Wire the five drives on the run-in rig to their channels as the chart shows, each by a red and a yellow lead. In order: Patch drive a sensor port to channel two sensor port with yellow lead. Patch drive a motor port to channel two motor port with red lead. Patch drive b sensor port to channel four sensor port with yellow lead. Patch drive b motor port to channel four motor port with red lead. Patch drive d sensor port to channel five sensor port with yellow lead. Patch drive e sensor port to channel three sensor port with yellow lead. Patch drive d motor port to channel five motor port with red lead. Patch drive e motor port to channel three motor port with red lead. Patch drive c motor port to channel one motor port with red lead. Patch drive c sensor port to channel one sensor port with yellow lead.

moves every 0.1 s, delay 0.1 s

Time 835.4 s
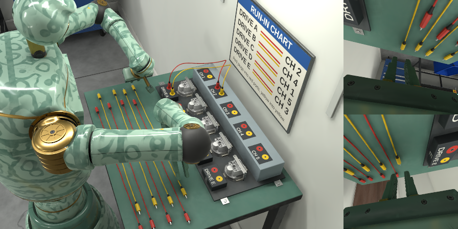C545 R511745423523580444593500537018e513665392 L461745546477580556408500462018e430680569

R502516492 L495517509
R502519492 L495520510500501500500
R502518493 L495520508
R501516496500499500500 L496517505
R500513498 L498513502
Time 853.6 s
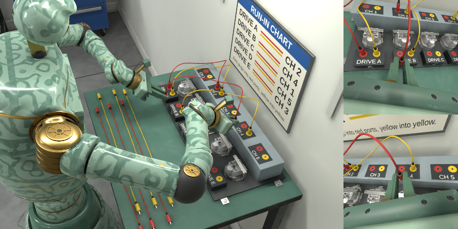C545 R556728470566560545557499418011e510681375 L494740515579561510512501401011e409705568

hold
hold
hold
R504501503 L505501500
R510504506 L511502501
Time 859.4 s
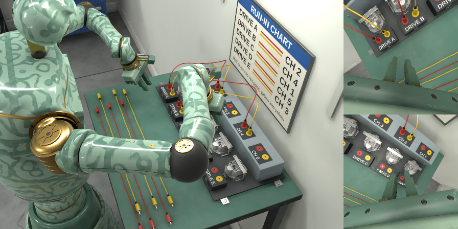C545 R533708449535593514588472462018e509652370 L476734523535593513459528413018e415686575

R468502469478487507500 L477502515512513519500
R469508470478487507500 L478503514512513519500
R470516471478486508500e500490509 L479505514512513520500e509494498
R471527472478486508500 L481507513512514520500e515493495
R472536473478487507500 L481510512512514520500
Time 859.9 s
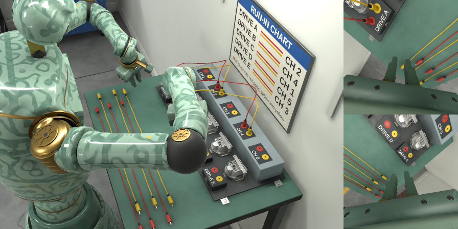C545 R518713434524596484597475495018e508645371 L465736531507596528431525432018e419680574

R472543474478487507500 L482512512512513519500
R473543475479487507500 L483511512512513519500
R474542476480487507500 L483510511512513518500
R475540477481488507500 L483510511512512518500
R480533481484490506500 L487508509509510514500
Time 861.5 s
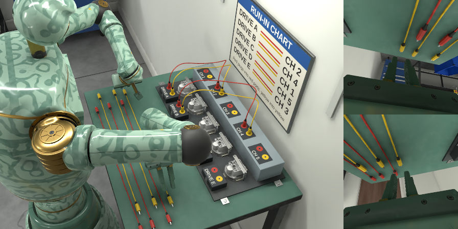C545 R499748414521580443594500535018e513664390 L451748540478580556407500464018e430681569

R501517495 L497517505
R500513497 L498514502
R500511499 L499511500
R500510500 L500510500
R500508500 L500508500
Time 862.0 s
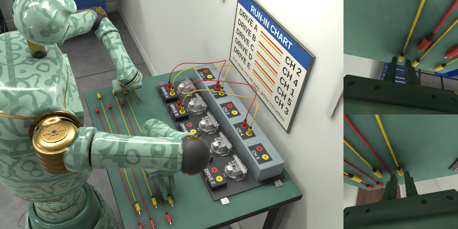C545 R500757412521580443594501535018e513672389 L450757543478580557407500464018e426689569

R500505500 L500505500
R499502500 L500502499
hold
hold
R500500500
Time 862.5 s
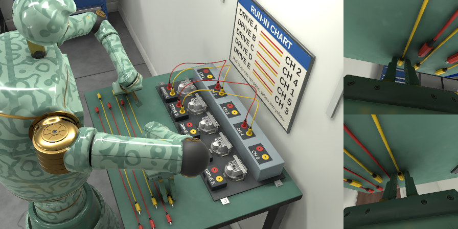C545 R500759412521580443594500535018e512673389 L450759543478579557407500464018e426690569

R500500500501500500482 L500501500499500499482
hold
R500500500500500500500
hold
hold
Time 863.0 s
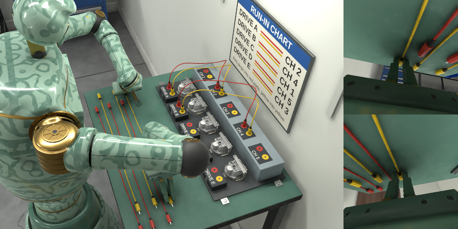C545 R500759412521580444594500535011e512673388 L450759543479580556407500464011e425690569

hold
R501496500 L501497498
R502490501501500500500 L502492497499499499500
R506479502504502499500 L505484493498498497500
R509470502507505498500 L508479488496496495500
R513461503512508496500 L512477482492494491500
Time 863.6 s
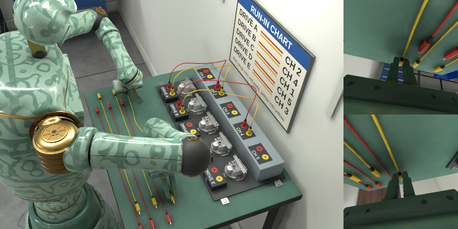C545 R503751412521583448595497532011e513666384 L452754540481582553408503462011e427686569

R516455505516511495500 L515477478489491487500
R519451506519513493500 L518477475487489484500
R521451506521514493500 L520478472486489483500
R524453508522514493500 L523480468485489483500
R527457509522514493500 L525481465486489482500
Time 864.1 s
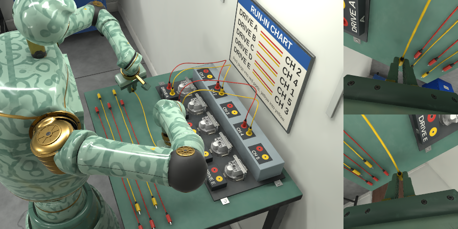C545 R512729415521593471598481509011e508654366 L461743528496594533418516445011e426683571

R530461510522514493500 L527481463486489482500
R531463510522515493500 L530481461485489482500
R532464510522514492500 L531482459485489482500
R533465511522514492500 L531482458485489482500
R534471512522514492500 L532486457485489482500
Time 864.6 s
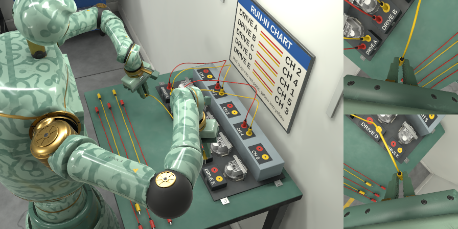C545 R528709421530595503593472475011e500651349 L477734509522597511438523425011e432683567

R536479512522514493500 L534490454485488482500
R538491513522514493500 L537497451485488482500
R540499514522514492500 L539502449485489482500
R541505515522514492500e500514498 L540505448486489481500e517536463
R540508514522514492500 L539506448486489481500e514537459
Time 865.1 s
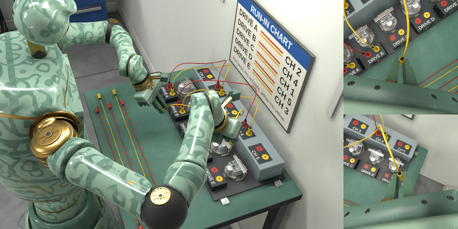C545 R550702428547583531577480439011e497657344 L499731482554584494465516408011e444696551

R536514512520513493500 L535508453487490483500
R531521511518511494500 L530509460489491485500
R525530510515509494500 L523510468491493488500
R518537507512507495500 L517511476492495490500
R512539506509506497500 L514511482494496492500
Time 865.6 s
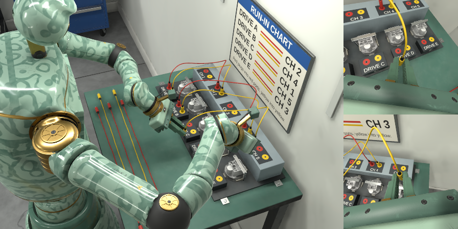C545 R565715434561566543562494422011e499668346 L514736463573567490482505402011e448709535

R509537505507505498500 L511511485495496493500
R507529503505503498500 L507508489496497495500
R504519502504502498500 L504506493498498497500
R501509502 L501503497
R499504501 L500501498500500499500
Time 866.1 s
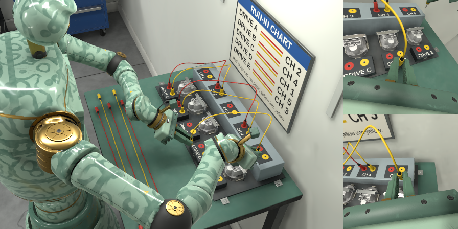C545 R569727435566560545557499418011e500675348 L518740458579561490487501401011e448712530

hold
L499500500
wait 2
L500500501
R499499500
hold
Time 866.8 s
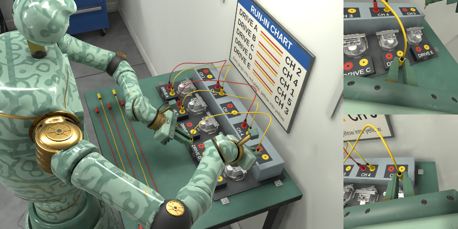C545 R569727435566560545557499418011e500676348 L518740458579560490487501401011e448713530

hold
hold
R504501503 L505500499
R509503507 L511501498
R515505511 L518503497500500499500
R518506512 L523504497
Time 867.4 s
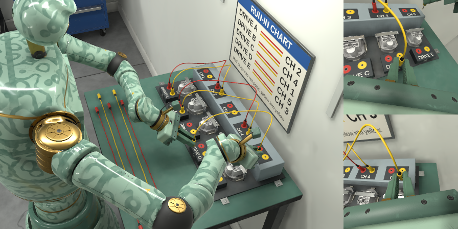C545 R571728437566561545557499418011e501676350 L521741457579560490487501401011e449712529

R518506512 L522505496
R515507510 L518505497500500499500
R510507507 L511506498
R504508504 L506507499
R501507501 L502507500
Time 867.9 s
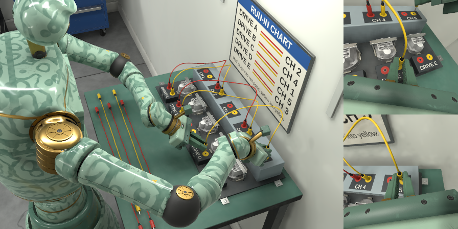C545 R579732442565561545557499418011e505678359 L530744456580559490487501401011e452710525

R500506500 L500507499
R500505500 L499506500
R499506500 L499506500
R499507500 L500507500
R500510500 L500510500
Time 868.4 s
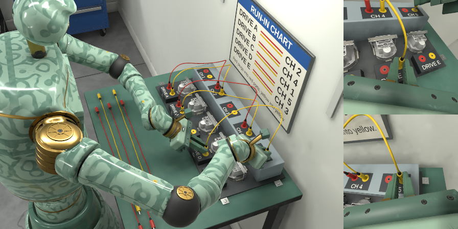C545 R579736443566560545557499418011e505680360 L531747456580559490487501401011e452711524

R500512500500501500500 L499512501
R500513500 L499513501
R500514500 L500513501
R500515500 L500514500500500503500
hold
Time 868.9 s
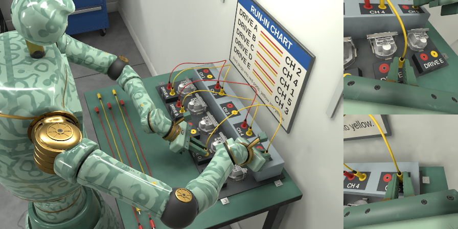C545 R579738443567558545557499418011e505683360 L531750456581557490487501401011e451712524

R500512500
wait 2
R500505500 L500504501
R500499500 L500498501
R500497500 L499497501
hold
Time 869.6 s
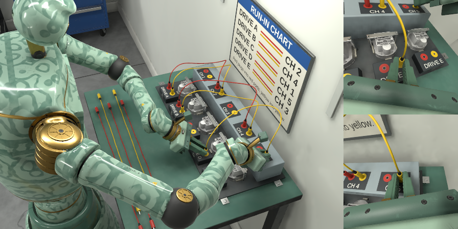C545 R579738443566560545557499418011e505682360 L531750456580559489487500401011e451712524

hold
L499499500500500500500
hold
hold
hold
R500497500500500499510 L499499500500500500510
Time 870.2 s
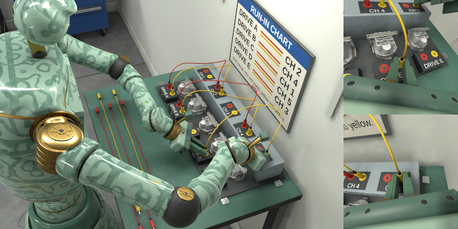C545 R579738443566561545557499418011e505682360 L531750456580560489486500401011e451711524

R500497500500500499507 L499499500500500500507
R498500499 L499499500
R496499498 L497497501
R494496496 L493493501
R489490494 L487489502
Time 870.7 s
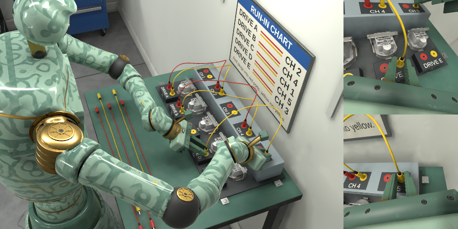C545 R579737442566560545557499418018e505682360 L530749456580560489486500401018e451711524

R485484491499499501500 L482486503501500501500
R482475488496497502500 L479483504503502503500
R481466486492495503500 L477481504505504506500
R480457486488493504500 L476480504508506510500
R479451486485491505500 L475480505510508512500
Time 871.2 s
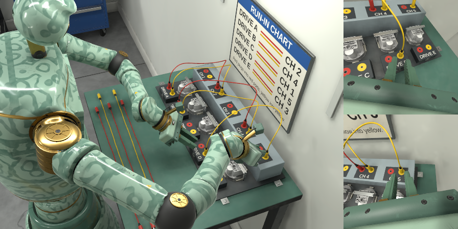C545 R570722435562567542562492422018e502670350 L519740458574567489481505402018e451709530

R475457487483489506500 L473483511511509514500
R470466488482488507500 L470487519512510515500
R463480489480487508500 L465493530513510516500
R458492490479486508500 L461498539514510517500
R454500490479486508500 L459502545515511517500
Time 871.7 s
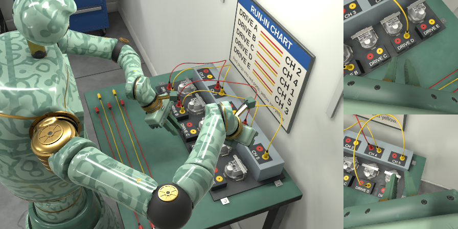C545 R553707429546584529578477442018e499658347 L502734470552585494461518410018e451699540

R453502490479487508500 L459503547515511518500
R453502490478487508500 L458503548515511518500e487478532
R453502491478486508500 L458502548514511518500e486478530
R453503490478486508500e505479515 L458502548514511518500e485477528
R453504489478486508500 L458502549515510518500e484476526
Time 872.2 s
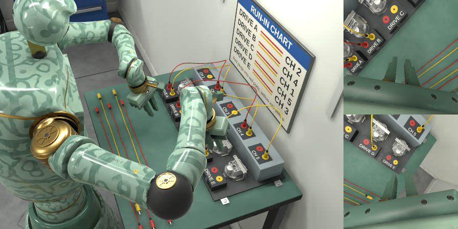C545 R532708424532595507591472469018e500652349 L482735491528596507440523423018e446690554

R455509489478487508500 L459503547515510518500e483479522
R456518490478487508500 L460505545515511518500
R458529491478487508500 L462508543515511518500
R459539492478487508500 L464510542515510518500
R459543492478487508500 L464511542514510518500
